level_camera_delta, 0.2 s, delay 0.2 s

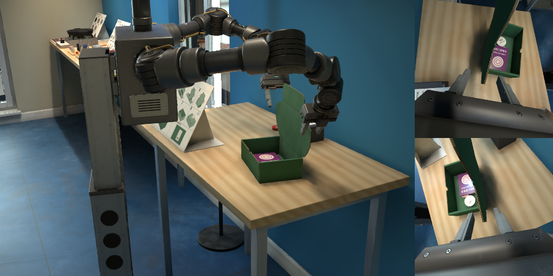R 333 538 1527, -14 82 56, 98 4 19, 44. L 269 537 1862, 8 82 -57, -98 -3 -19, 60. Base. Camera 739, -1 34 94, 100 3 0

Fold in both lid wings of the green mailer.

R499508505500500500500 L501507494500500500483 B500500500
